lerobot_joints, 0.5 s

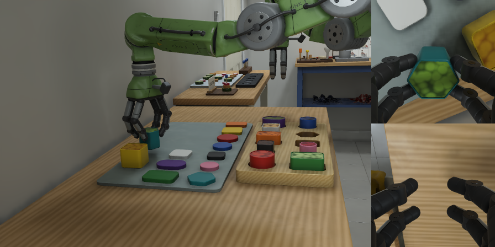R joints 45 -24 71 70 109 161 -27, 343 -459 138, 0 0 -100, -1 100 0, 31, tips 18 -24 147, 18 24 146, -18 24 146, -18 -24 146. L joints -12 33 25 39 140 118 29, 633 84 67, 0 0 -100, 53 85 0, 34, tips 18 25 146, 18 -25 146, -18 -24 146, -18 25 146. Torso joints 786. Base. Camera 244 1045 342, 28 -93 -24, -96 -27 -5
{"right_j1.pos": 45.2, "right_j2.pos": -24.1, "right_j3.pos": 71.4, "right_j4.pos": 70.3, "right_j5.pos": 108.9, "right_j6.pos": 160.8, "right_j7.pos": -26.8, "right_grip.pos": 25, "right_thumb_x.pos": 18.1, "right_thumb_y.pos": -23.8, "right_thumb_z.pos": 146.7, "right_index_x.pos": 18.4, "right_index_y.pos": 23.7, "right_index_z.pos": 146.5, "right_middle_x.pos": -18.4, "right_middle_y.pos": 24.1, "right_middle_z.pos": 146.5, "right_ring_x.pos": -18.4, "right_ring_y.pos": -23.9, "right_ring_z.pos": 146.3, "left_j1.pos": -11.6, "left_j2.pos": 32.9, "left_j3.pos": 24.7, "left_j4.pos": 38.8, "left_j5.pos": 140.0, "left_j6.pos": 118.3, "left_j7.pos": 29.5, "left_grip.pos": 27, "left_thumb_x.pos": 18.1, "left_thumb_y.pos": 25.3, "left_thumb_z.pos": 146.1, "left_index_x.pos": 18.4, "left_index_y.pos": -24.9, "left_index_z.pos": 146.2, "left_middle_x.pos": -18.4, "left_middle_y.pos": -24.3, "left_middle_z.pos": 145.9, "left_ring_x.pos": -18.4, "left_ring_y.pos": 24.5, "left_ring_z.pos": 146.1, "t1.pos": 786.3, "forward.pos": 0.0, "left.pos": 0.0, "turn_left.pos": 0.0}

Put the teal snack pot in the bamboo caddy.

{"right_j1.pos": 45.1, "right_j2.pos": -23.9, "right_j3.pos": 71.3, "right_j4.pos": 70.2, "right_j5.pos": 108.9, "right_j6.pos": 160.8, "right_j7.pos": -26.7, "right_grip.pos": 25, "right_thumb_x.pos": 18.5, "right_thumb_y.pos": -23.4, "right_thumb_z.pos": 146.8, "right_index_x.pos": 18.4, "right_index_y.pos": 24.0, "right_index_z.pos": 146.3, "right_middle_x.pos": -18.4, "right_middle_y.pos": 24.2, "right_middle_z.pos": 146.4, "right_ring_x.pos": -18.4, "right_ring_y.pos": -24.0, "right_ring_z.pos": 146.2, "left_j1.pos": -19.1, "left_j2.pos": 5.1, "left_j3.pos": 48.3, "left_j4.pos": 56.0, "left_j5.pos": 125.3, "left_j6.pos": 140.5, "left_j7.pos": 23.0, "left_grip.pos": 15, "left_thumb_x.pos": 18.2, "left_thumb_y.pos": 13.3, "left_thumb_z.pos": 142.0, "left_index_x.pos": 18.4, "left_index_y.pos": -5.8, "left_index_z.pos": 140.2, "left_middle_x.pos": -18.4, "left_middle_y.pos": -8.3, "left_middle_z.pos": 140.9, "left_ring_x.pos": -18.4, "left_ring_y.pos": 7.5, "left_ring_z.pos": 140.1, "t1.pos": 786.3, "forward.pos": 0.0, "left.pos": 0.0, "turn_left.pos": 0.0}
